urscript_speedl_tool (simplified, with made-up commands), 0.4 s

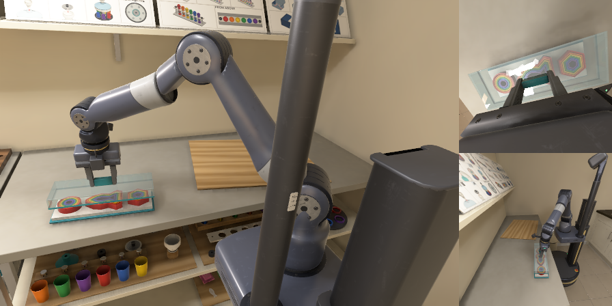R -340 462 716, -5 98 18, 96 0 29, 49. Base. Camera 558, 3 44 90, 100 -7 0

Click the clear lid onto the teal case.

speedl(in_tool([-0.009, -0.010, 0.013, 0.00, 0.00, 0.00]), a=5)
rq_move(160)
set_base([0.000, 0.000, 0.000])
